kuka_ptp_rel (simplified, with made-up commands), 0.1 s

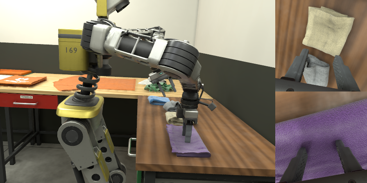R joints 80 39 -108 106 75 -69 74, 393 -150 824, 0 0 -100, -5 -100 0, 53. L joints 99 34 -114 138 52 -81 21, 355 107 942, 47 0 -88, -88 0 -47, 46. Torso joints 434. Base. Camera 173 -966 1184, 2 97 -22, 100 -1 5

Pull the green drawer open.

R: PTP_REL {A1 -0.13, A2 -0.09, A3 -0.02, A4 -0.26, A5 -0.04, A6 0.12, A7 -0.13}
